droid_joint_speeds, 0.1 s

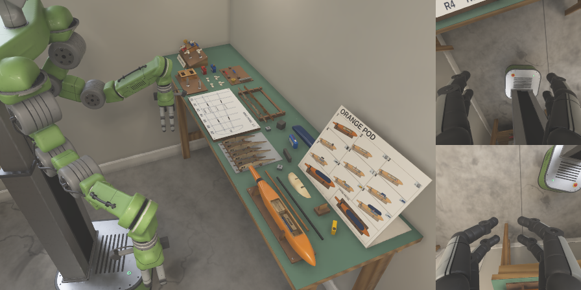R joints 49 7 80 26 119 149 -32, 398 -563 141, 0 0 -100, -21 98 0, 32, tips 18 -25 146, 18 24 147, -18 24 147, -18 -24 147. L joints -1 -40 94 63 70 -160 162, 417 189 104, 0 0 -100, 0 -100 0, 126, tips 18 74 147, 18 -74 147, -18 -74 147, -18 74 147. Torso joints 720. Base. Camera 544 -1052 998, 5 76 -65, 100 -9 -2

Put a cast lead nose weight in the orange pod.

[0.00, 0.00, 0.00, 0.00, 0.00, 0.00, 0.00, 0.74, 0.000, 0.000, 0.000, 0.000, 0.000, 0.000, 0.000, 0.000, 0.000, 0.000, 0.000, 0.000, 0.00, 0.00, 0.00, 0.00, 0.00, 0.00, 0.00, 0.00, 0.000, 0.000, 0.000, 0.000, 0.000, 0.000, 0.000, 0.000, 0.000, 0.000, 0.000, 0.000, 0.000, 0.191, 0.074, 0.02]
